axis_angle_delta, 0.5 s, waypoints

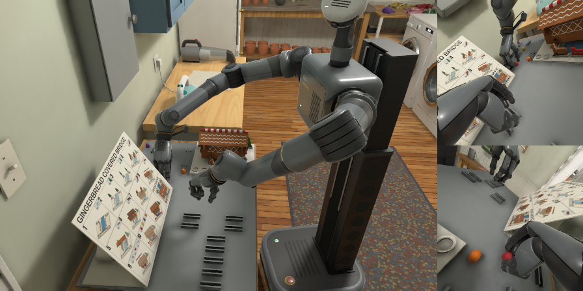R 672 -69 810, 1 7 -100, 21 98 7, 22, tips 17 28 123, 25 65 125, 6 66 124, -13 40 67. L 534 158 876, 0 0 -100, -77 64 0, 24, tips 17 -27 123, 25 -67 124, 6 -67 124, -13 -40 66. Base. Camera 578 964 1638, -9 -82 -56, -99 12 -1

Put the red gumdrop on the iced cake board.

right position: 0.0 0.0 -0.2; rotation: 0.05 -1.00 -0.03 0.1; gripper: 0.9; thumb: 0.0 0.4 0.0; index: -0.1 -0.6 0.0; middle: 0.0 -0.7 0.0; ring: 0.0 0.0 0.0
left position: 0.0 0.0 0.0; index: 0.0 0.0 0.0; middle: 0.0 0.0 0.0; ring: 0.0 0.0 0.0
base: 0.0 0.0 0.0
